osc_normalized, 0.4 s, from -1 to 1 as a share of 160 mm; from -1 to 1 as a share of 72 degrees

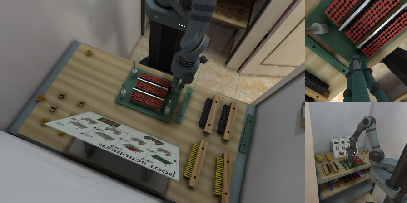R 433 188 61, 2 -2 -100, -1 -100 2, 21. Base. Camera 887 205 838, -40 -11 -91, -37 93 5

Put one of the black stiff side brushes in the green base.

[0.000, 0.000, -0.005, 0.000, 0.000, 0.000, 0.45, 0.000, 0.000, 0.000]
